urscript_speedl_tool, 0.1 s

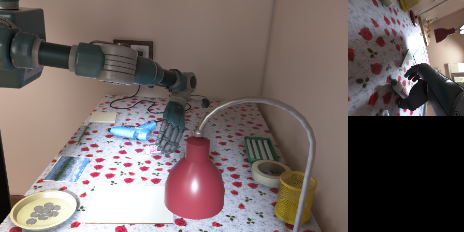R -9 481 985, -46 88 -10, 22 0 -98, 60, tips 15 9 124, 21 85 125, 4 85 126, -13 85 121, -27 87 109. Camera 1249, 2 36 93, 100 -4 0

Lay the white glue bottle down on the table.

speedl(in_tool([-0.034, 0.006, -0.154, 0.00, 0.00, 0.00]), a=5)
rq_move(95)
set_thumb([0.000, 0.000, 0.000])
set_index([0.000, 0.000, 0.000])
set_middle([0.000, 0.000, 0.000])
set_ring([0.000, 0.000, 0.000])
set_little([0.000, 0.000, 0.000])
